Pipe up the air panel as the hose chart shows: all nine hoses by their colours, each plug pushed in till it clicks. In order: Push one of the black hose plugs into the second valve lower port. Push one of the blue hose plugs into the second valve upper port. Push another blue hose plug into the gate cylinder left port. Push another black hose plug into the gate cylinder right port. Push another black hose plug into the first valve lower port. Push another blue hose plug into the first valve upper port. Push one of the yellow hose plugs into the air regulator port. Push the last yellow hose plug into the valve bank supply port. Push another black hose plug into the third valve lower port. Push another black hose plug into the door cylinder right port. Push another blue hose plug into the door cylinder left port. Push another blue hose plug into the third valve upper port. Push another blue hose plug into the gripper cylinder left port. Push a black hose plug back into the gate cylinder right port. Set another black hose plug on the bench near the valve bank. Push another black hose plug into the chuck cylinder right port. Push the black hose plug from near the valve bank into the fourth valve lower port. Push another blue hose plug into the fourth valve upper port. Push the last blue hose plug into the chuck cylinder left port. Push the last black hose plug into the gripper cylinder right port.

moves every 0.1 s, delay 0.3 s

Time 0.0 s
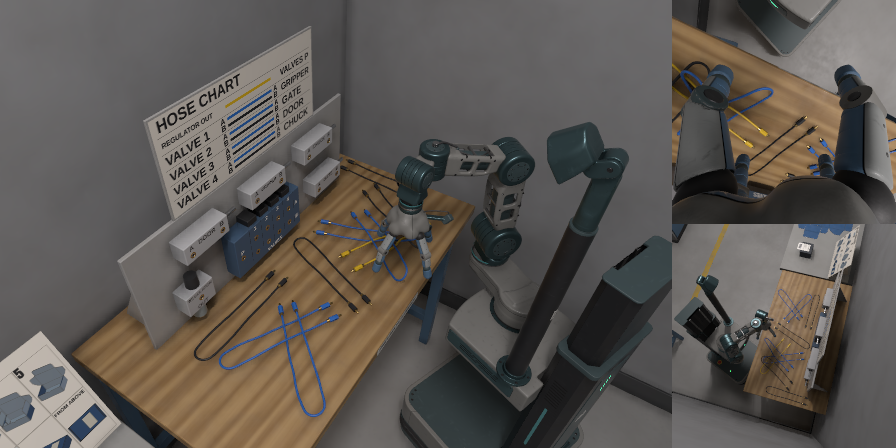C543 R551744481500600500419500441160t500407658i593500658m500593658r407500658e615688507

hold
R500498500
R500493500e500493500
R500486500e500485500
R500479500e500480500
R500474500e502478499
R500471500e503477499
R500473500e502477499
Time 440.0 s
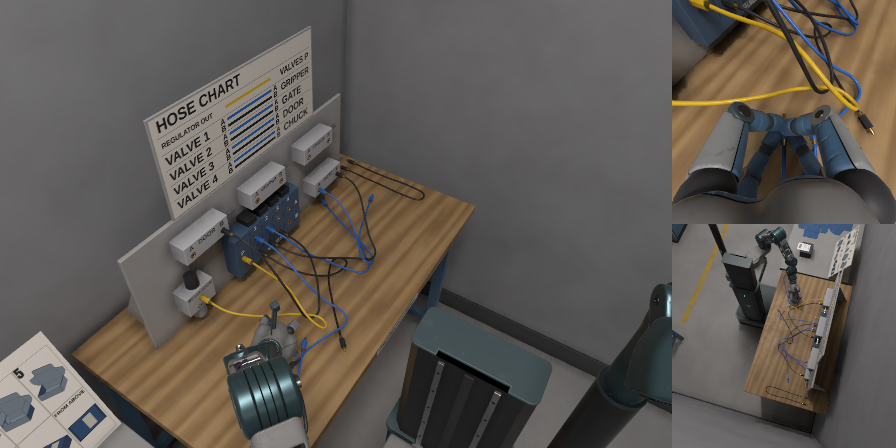C543 R472770434508566575565554446011t500488650i505500647m500518654r482500654e479674340

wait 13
R500494499500497500500
R499486499500494500500
R498475498501490500500
R496467497500486500500
R494462497500483500500
R492462499500483500500
R488465501500482500500
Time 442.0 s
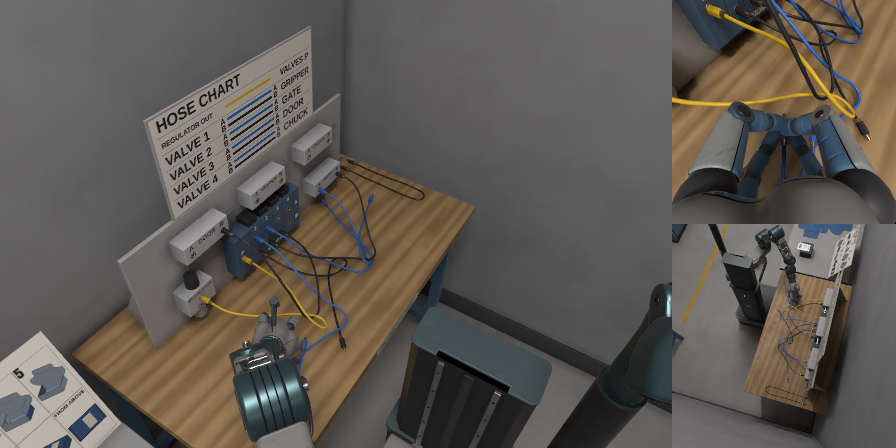C543 R470760433498565576572554456011t500488650i505500647m500518654r482500654e485667334

R484468503500482501500
R482470505500482501500
R481471506500482501500
R481471506500482501500
R481471506500482501500
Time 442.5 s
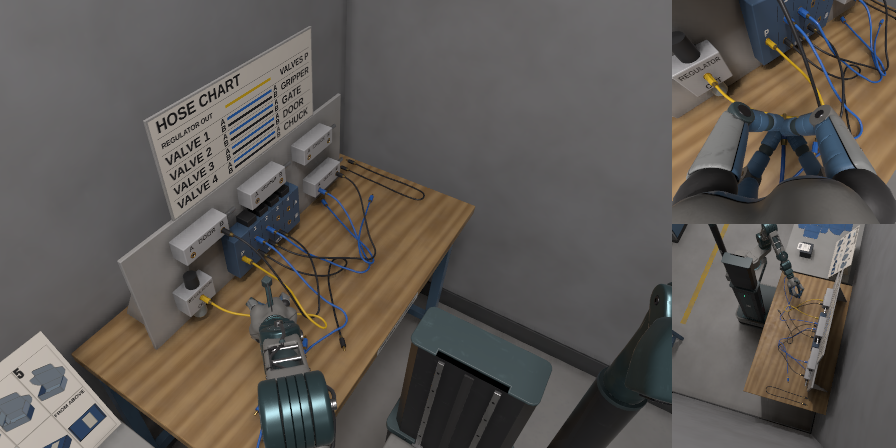C543 R464744433476565573582554479011t500488650i505500647m500518654r483500654e492661328

R480471507500482500500
R478472508500482500500
R475475512500482501500t500511495i486500491m500470482r529500481
R473477515500482502500
R470480518500482501500t500511494i485500490m500470481r530500481
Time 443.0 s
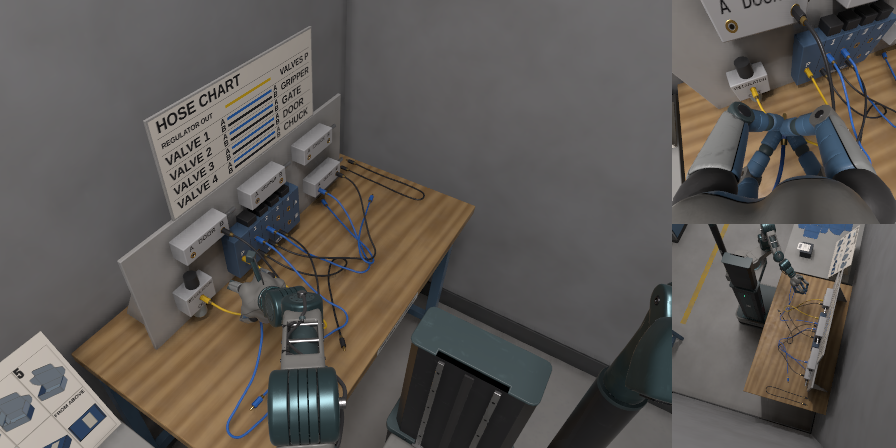C543 R453728436455564562584554506011t500488650i505500647m500518654r483500654e494660332

R468483520501484501500t500512493i484500489
R470490519501488501500m500471480
R474496516500491501500r523500484
R480500512
R487502508
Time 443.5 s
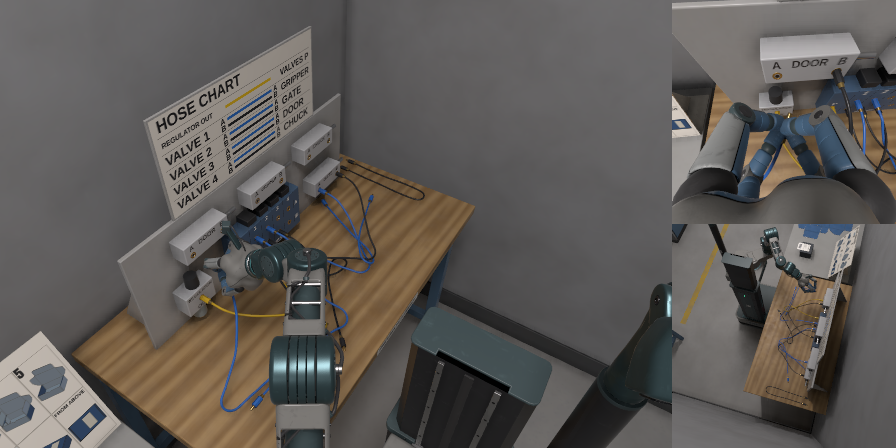C543 R435717445437564544578554532009t500488651i505500649m500517655r490500652e492665350

R493501503
hold
hold
hold
R500500500
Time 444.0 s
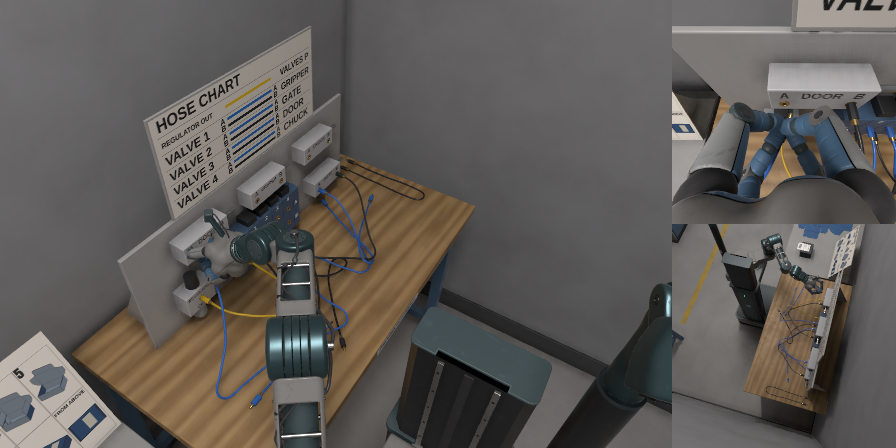C543 R429717449435563542576555536009t500488651i505500649m500517655r490500652e490667357

hold
hold
hold
hold
hold
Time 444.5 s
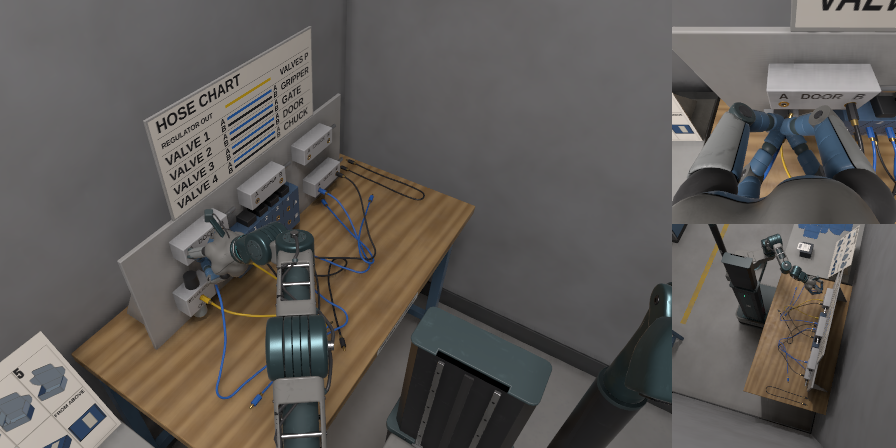C543 R429717449435563542576555536010t500488651i505500649m500517655r490500652e490667357

hold
hold
hold
hold
hold
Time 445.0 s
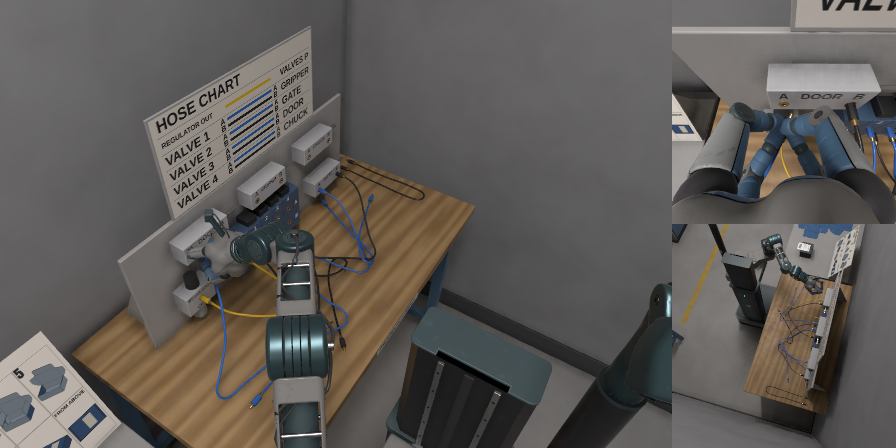C543 R429717449435563542576555536010t500488651i505500649m500517656r490500652e490667357

hold
R500501500500496500500
R499501501500493500500m500469478
R499502502500489500500
R498503501500485500500
R498504502499484499500
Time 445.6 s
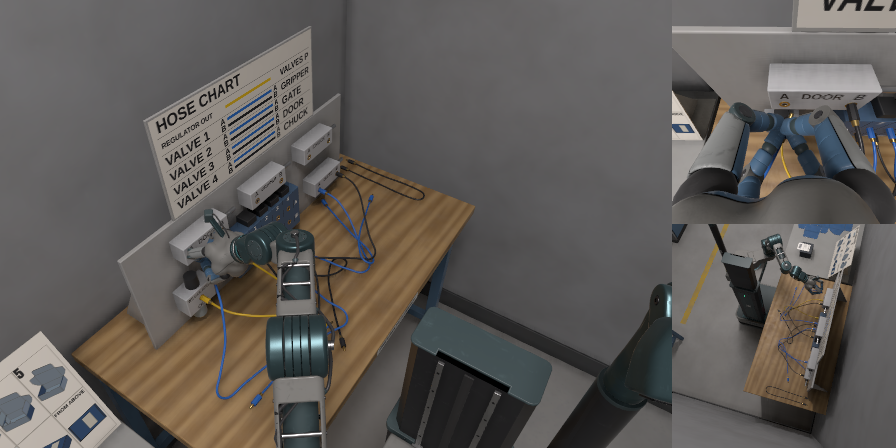C543 R429718449433563539574555538010t500488651i505500649m500518656r490500652e491668359

R499504502499484499500
R499503501500487500500
R499501501500491501500
R499500500500495500500
hold
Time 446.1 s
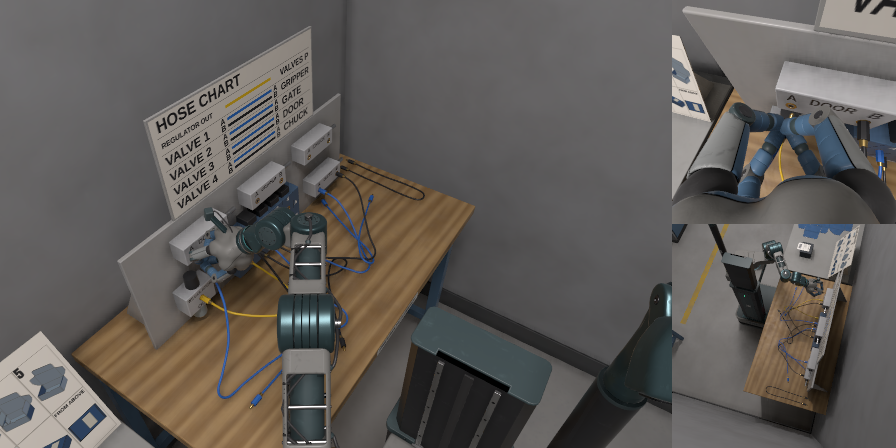C543 R428720449426564520562554557010t500488651i505500649m500518656r490500652e494673375

R500500499
hold
R500500500
hold
hold
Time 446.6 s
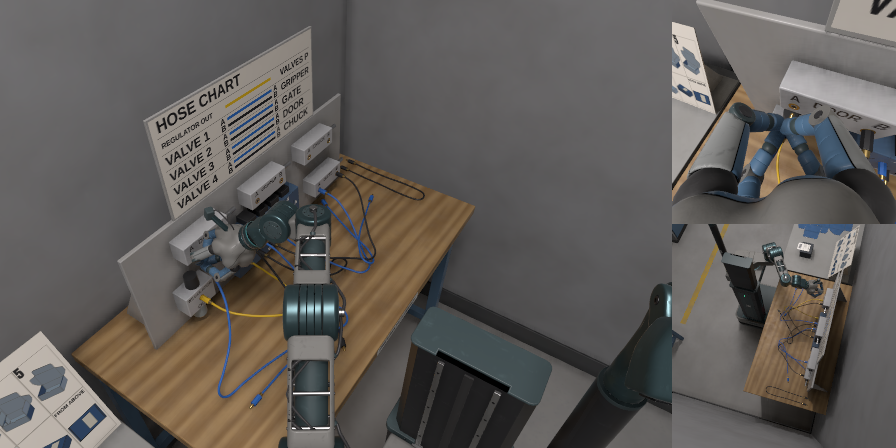C543 R428720449425565516560554560011t500488651i505500649m500518656r490500652e494674378

hold
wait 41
R504502498499504500500
R509504495499508499500e498498479
R513506492500512498500e497494466
R515508490500516498500
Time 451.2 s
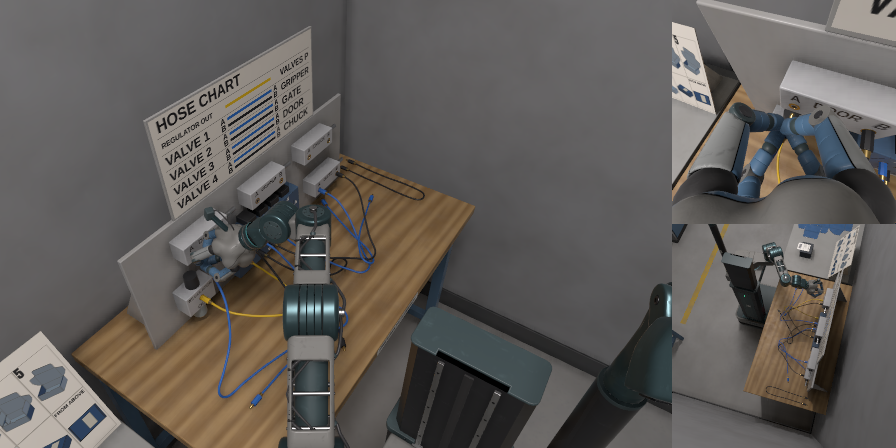C543 R428720449426564518561554558011t500488651i505500649m500518656r490500652e494674377

R515511492499518498500
R514513494499518498500
R509516498499519498500
R505517500499519498500
R503518501499519497500
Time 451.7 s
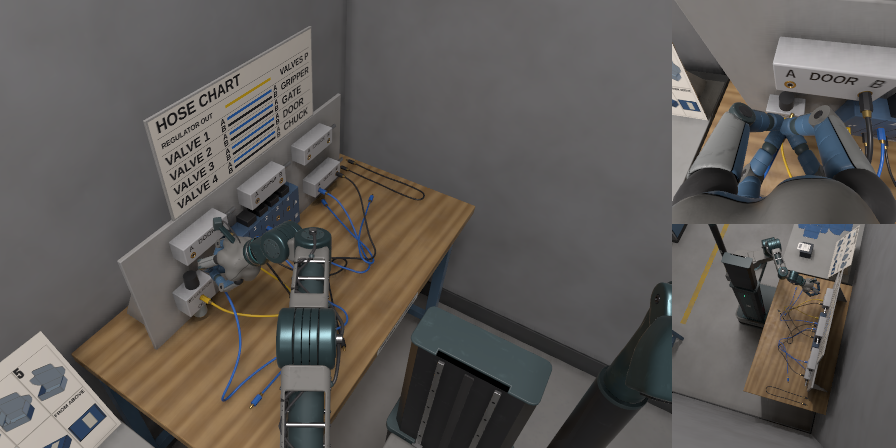C543 R436725446435566536575553538011t500488651i505500649m500518656r490500652e493669358

R503518501499519497500
R503518501499519498500
R502518501499519498500
R502519501499519498500
R502519501499518498500
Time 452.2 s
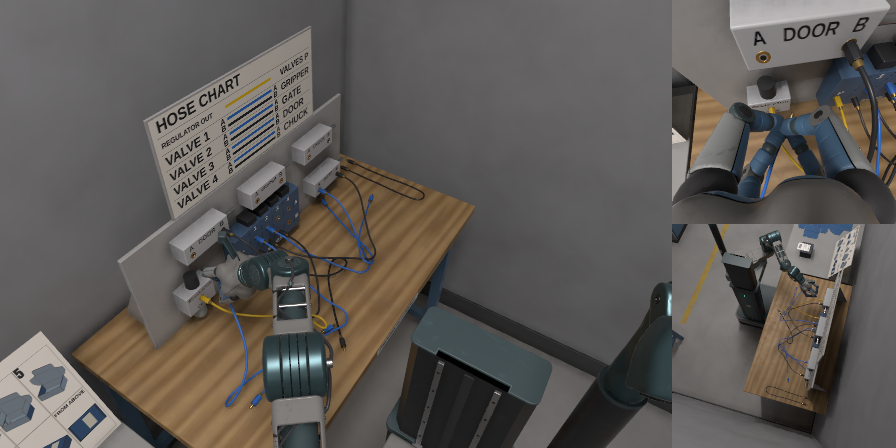C543 R438734446450569553585552512011t500488651i505500649m500518656r490500652e488668347

R501518501500514499500
R500517502500510499500
R500517502499507499500
R500517502499505499500
R499517501500503499500
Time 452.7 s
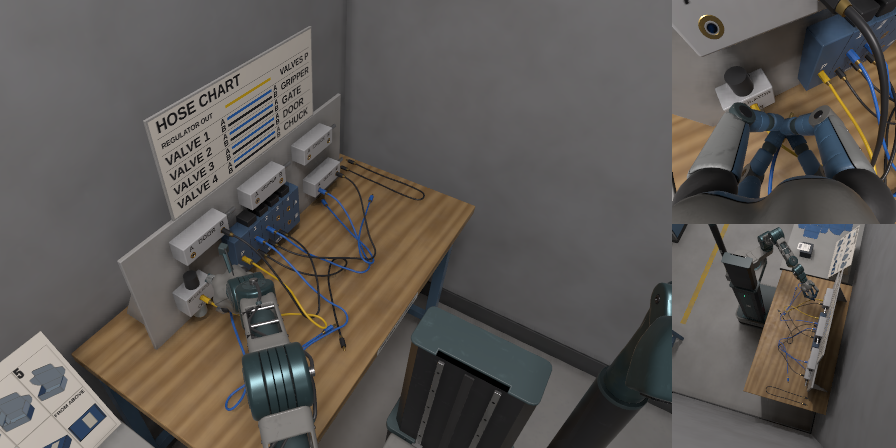C543 R440744447468571563585550486011t500488651i505500649m500518656r491500652e482670344

R499516501500503500500
R500513501
R500509501500502500500m500469478r521500484
Rt500505497i493500495m500478485r513500491
Rt500493503i510500504m500495496r495500501
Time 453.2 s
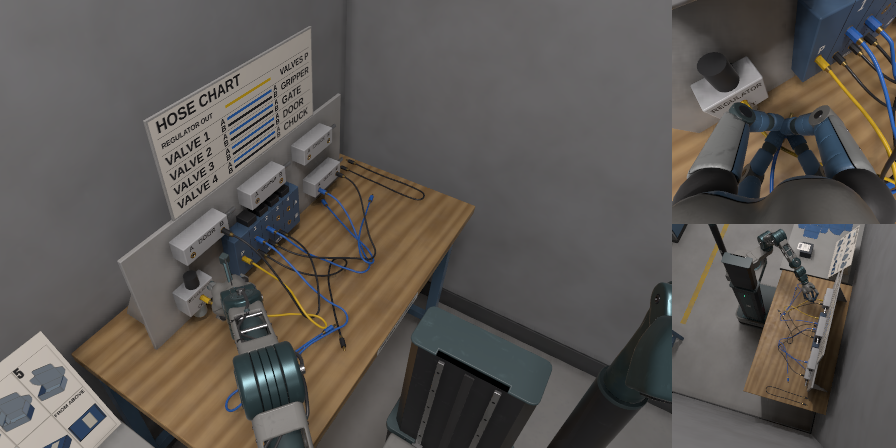C543 R440753449474572565584549479011t500488651i505500649m500518656r491500652e479673347

Rt500485505i522500508m500509501r483500505
Rt500485505i522500508m500511502r480500506
Rr485500505
Rm500506502
hold
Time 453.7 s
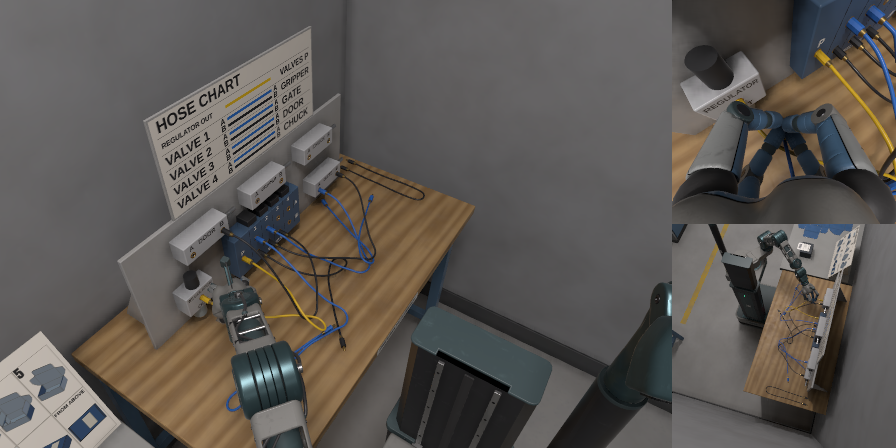C543 R440754449475572565584549478028t500475656i521500655m500522656r478500655e479674347

hold
hold
hold
R500499500
R500497500
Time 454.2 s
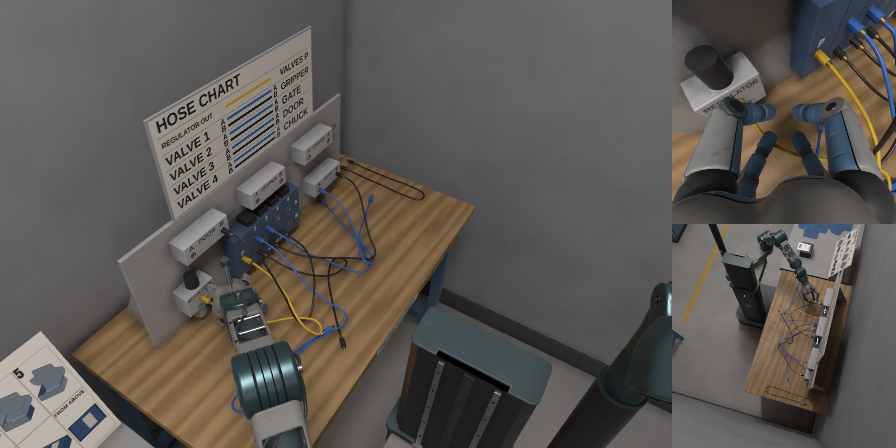C543 R440754449475572565584549478038t500472657i528500657m500528658r472500657e479674347

R500492500500501500500
R501488499501504500500
R501487499503509500500
R500489498504514501500
R501490499505517501500
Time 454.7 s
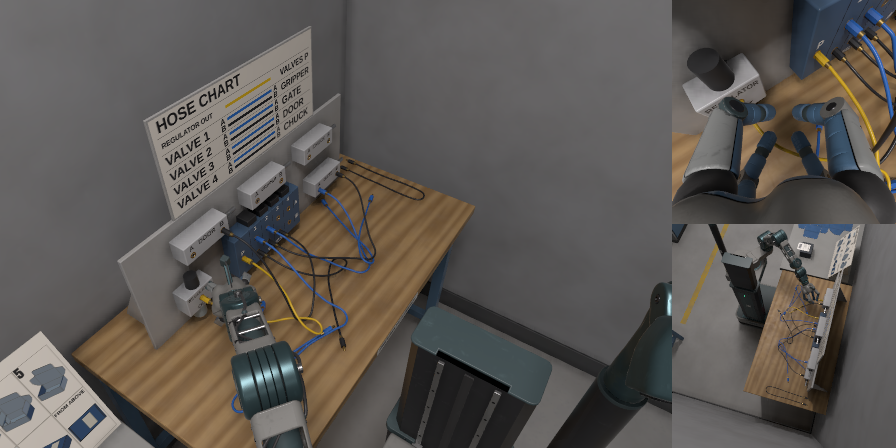C543 R440751449477571566584549476038t500472657i528500657m500528658r472500658e478672346

R501490501506517501500
R502489503507517500500
R502489505507516500500
R501491505506513500500
R501494504505509500500
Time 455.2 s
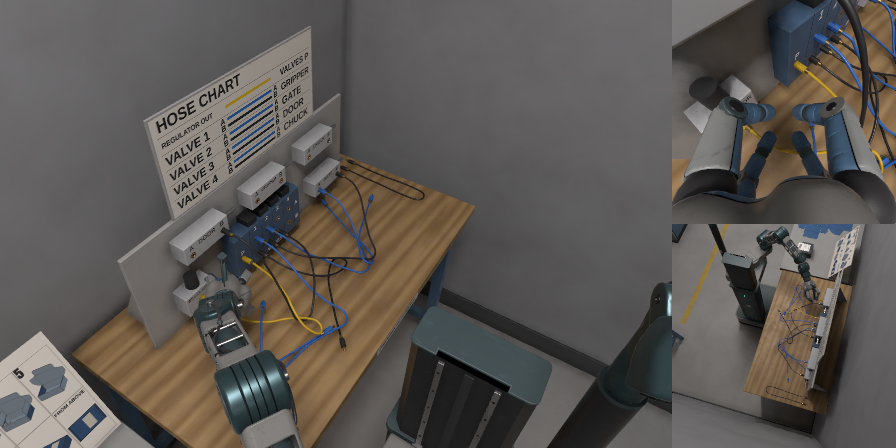C543 R441745449496564576573554459038t500472657i528500657m500528658r471500658e472674341

R501497502503505499500
hold
R501500500
hold
hold
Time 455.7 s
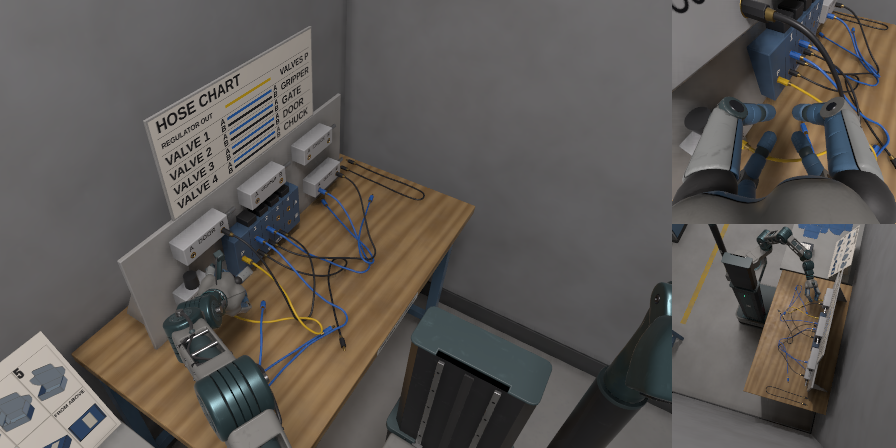C543 R442742451507559580567557452038t500472657i528500657m500528658r471500658e467677341

hold
R504504501498499500500
R509509503495497500500
R516516506491495501500
R519521508489493501500
R519522509488493501500
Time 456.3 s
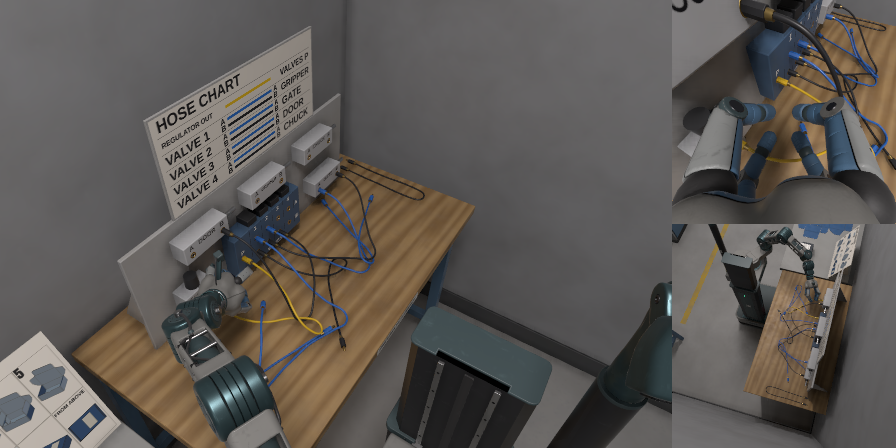C543 R443744451506561579568556452038t500472657i528500657m500528658r471500658e468676342

R518522510488493500500
R514521513489494500500
R510520515490496500500
R507519516491497500500
R506518516492496500500
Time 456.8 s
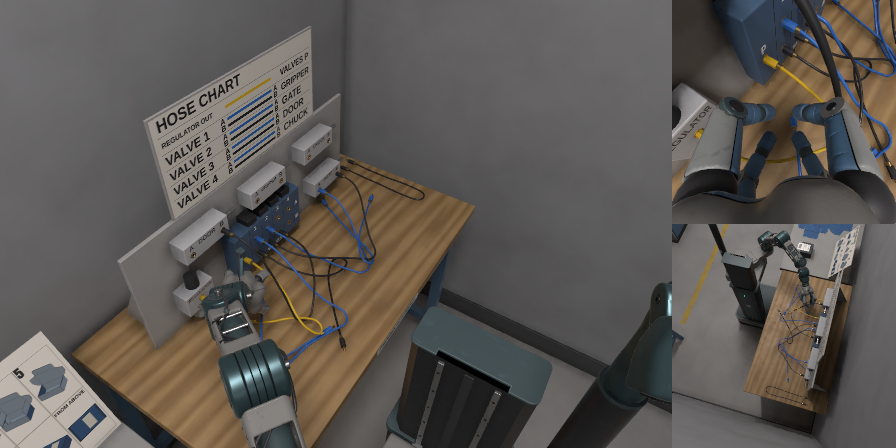C543 R452755455498575566573546450038t500472657i528500657m500528658r471500658e475676353

R506515514494497500500
R506511510495498500500
R503506505
hold
R500501500
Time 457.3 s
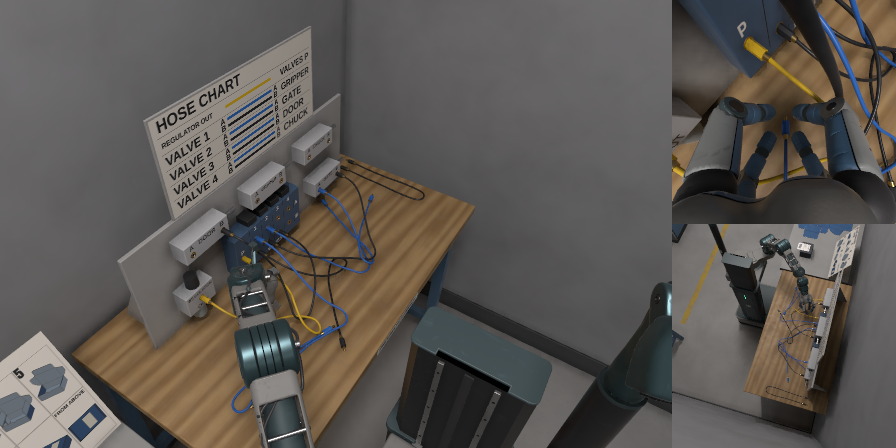C543 R456765463495584554577538448038t500472657i528500657m500528658r471500658e477681365

hold
hold
hold
hold
hold
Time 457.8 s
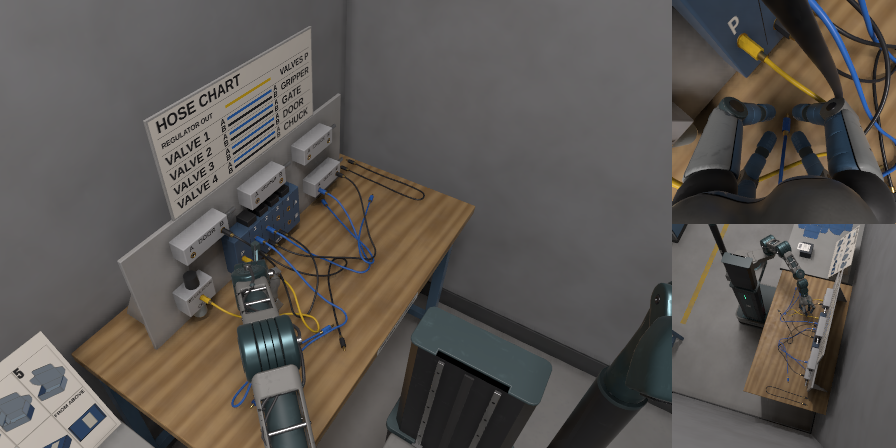C543 R456766464495585553577538448038t500472657i528500657m500528658r471500658e477681366

hold
hold
hold
Ri501500501
hold
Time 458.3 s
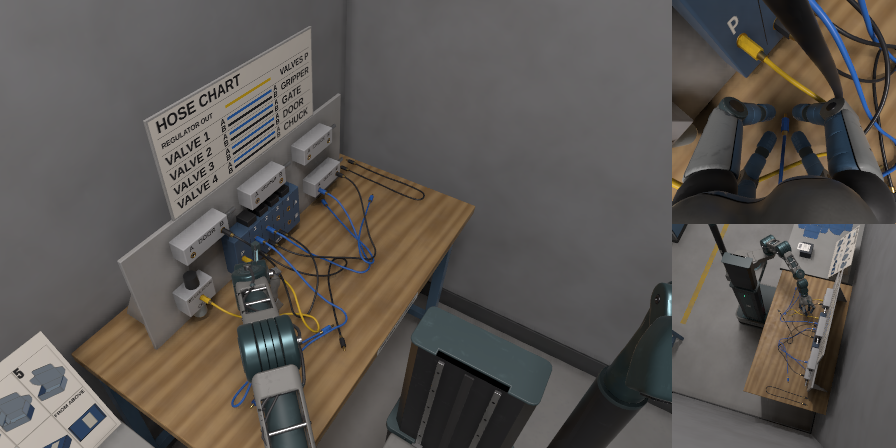C543 R456766464495585553577538448038t500472657i528500657m500528658r471500658e477681366

hold
hold
Ri499500500
hold
hold
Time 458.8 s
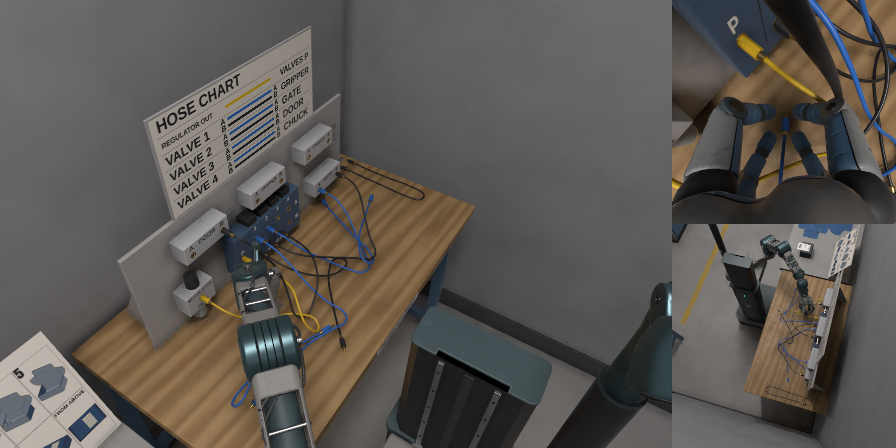C543 R456766464495585553577538448038t500472657i529500658m500528658r471500658e477681366

R500508502499501500500i499500499
R501516504499503500500
R502522505499504500500
R503524505499504501500
R502521502499503501500
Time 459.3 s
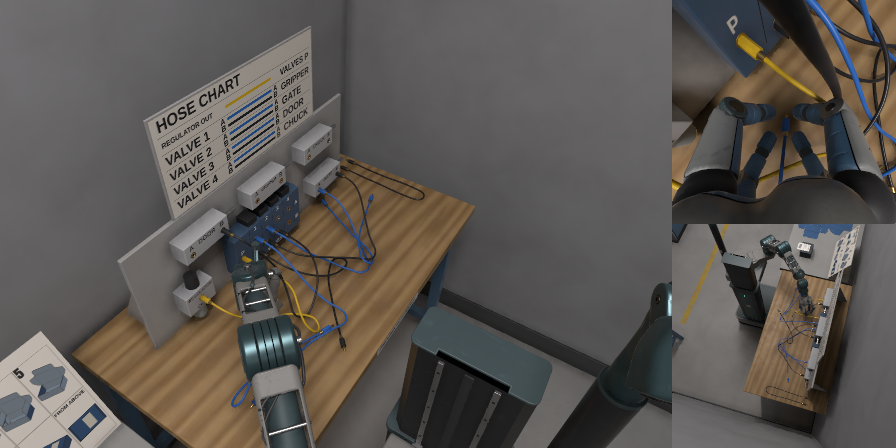C543 R456769464496585553576537446038t500472657i528500657m500528658r471500658e476683367

R501517499
R500510498
R501505499t500505500i495500500m500494500r506500500
R501503500t500503500i497500499m500496499r504500499
R501503500t500508497i487500495m500486495r514500495
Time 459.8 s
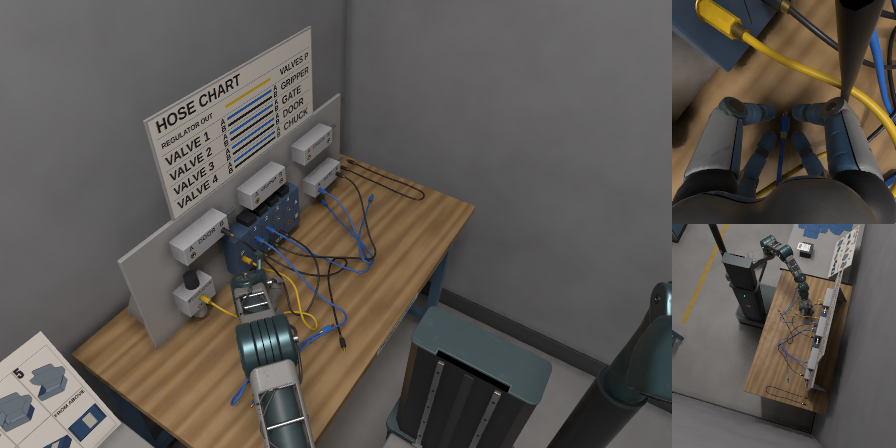C543 R456778465498585552573537443037t500472657i528500657m500528658r471500658e475688370

R501503501t500508500i491500500m500495500r505500500
R501503501t500508501i492500501
Rt500500501i502500501m500501501r499500501
Rt500508495i487500493m500483492r517500492
R500500500499500500500t500518489i473500483m500469482r531500482
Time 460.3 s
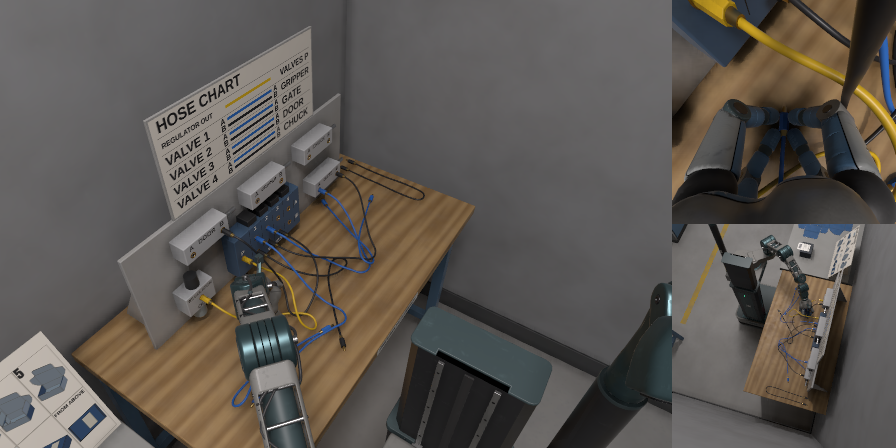C543 R457779465498585552573537443018t500482657i517500656m500519657r480500657e475688371

Rt500522487i467500478m500465477r535500477
R499496499500500500500t500515491i475500482
R499489497502500501500i478500484m500467477
R500479491507500501500t500508495i484500489m500474483r527500483e502491479
R501472486512500501500t500506497i487500492m500477486r524500486
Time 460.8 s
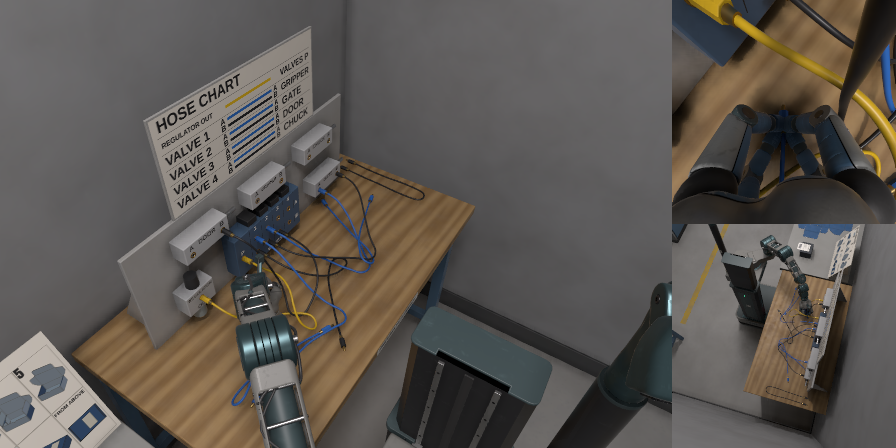C543 R457779465498586552573536442004t500491652i507500651m500514656r485500656e475688370

R500473484512500500500r523500486
R501479488510500500500t500508496r524500486
R501490494t500509495i484500490m500475484r526500484
R500496497502500500500i483500489
Rm500474484
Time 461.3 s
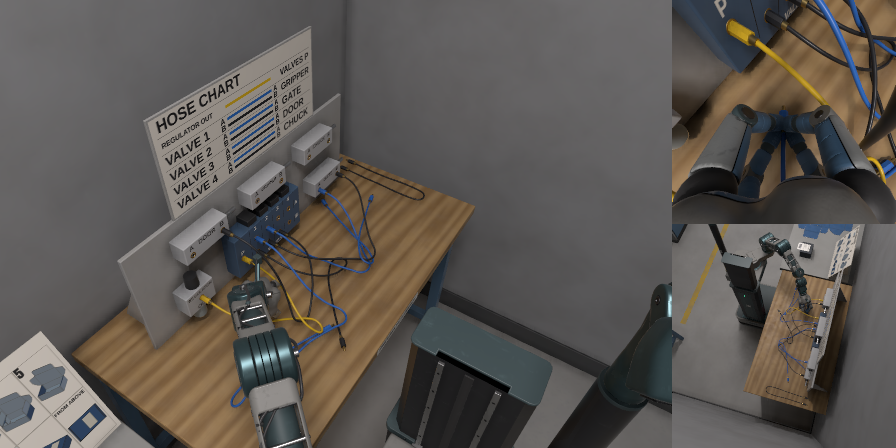C543 R457767459497576564573546449006t500490653i508500652m500515656r485500656e476682357

hold
R500500500t500510494m500474483r526500483
Ri482500488r527500483
R500499499t500512493i480500486m500471480r529500480
R499495494501499500500t500513492i478500485m500469479r531500479
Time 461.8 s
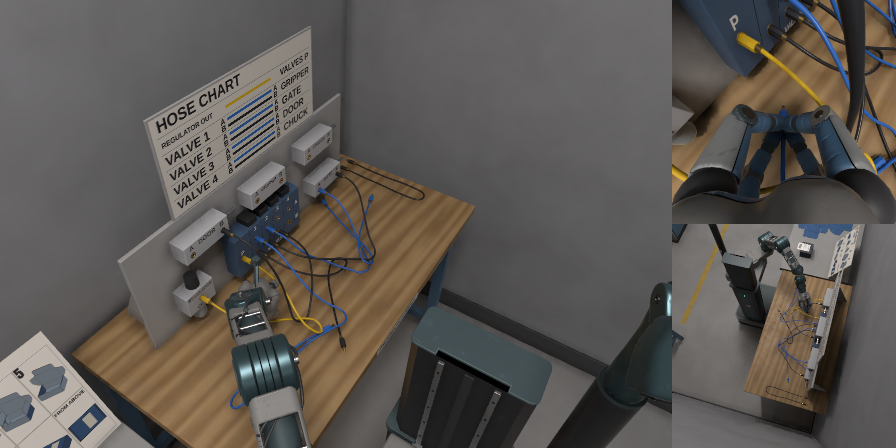C543 R457766459497574567573548451006t500490653i508500652m500515656r485500656e476681355

R498490486502497500500i478500484m500468478r532500478
R497482475503494500500t500514491i477500483m500468477r532500477
R497475468504491501500i476500483m500467476r533500476
R496471470505488501500i476500482
R495470477504486501500
R494470485503484501500
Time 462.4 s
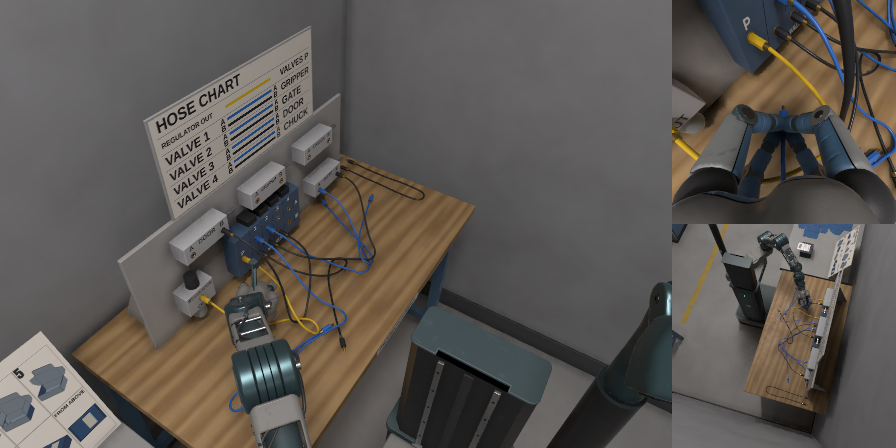C543 R456760451492572569576549457005t500490653i508500652m500514656r485500656e480674345

R494470490503483502500
R494470492503482502500
R493470493504482502500
R492470495504482502500
R490471499503482502500
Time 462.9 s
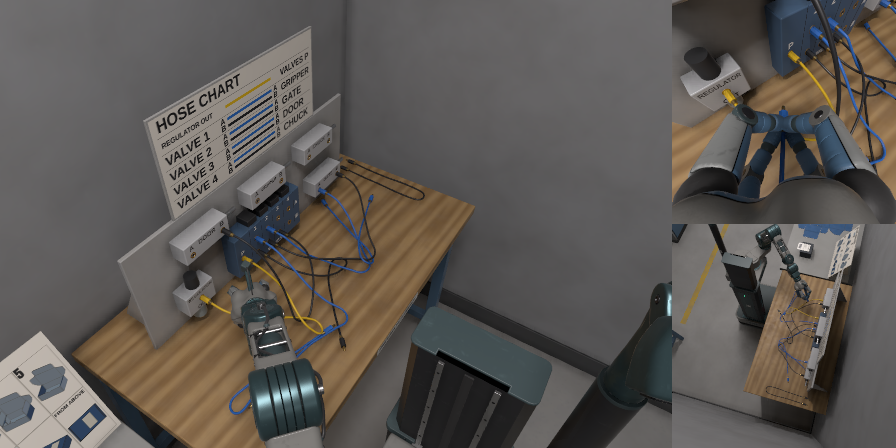C543 R452742440468565569583554487005t500490653i508500652m500514656r485500656e489666334

R487472504502482502500
R483472508502481503500
R481473511502481503500
R481475512502482503500
R480483512502486502500
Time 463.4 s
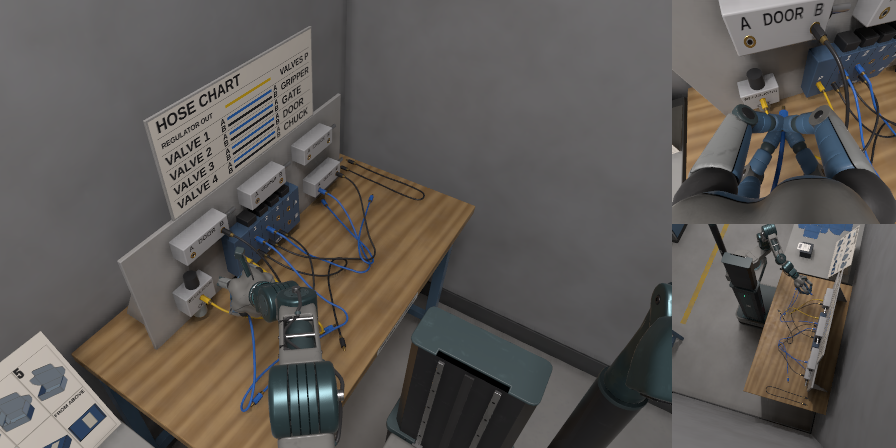C543 R444726440445559559580557518005t500490653i508500652m500514656r485500656e494664337

R480490513501490502500
R482497511
R488502509500498501500
R493501504
R498500502
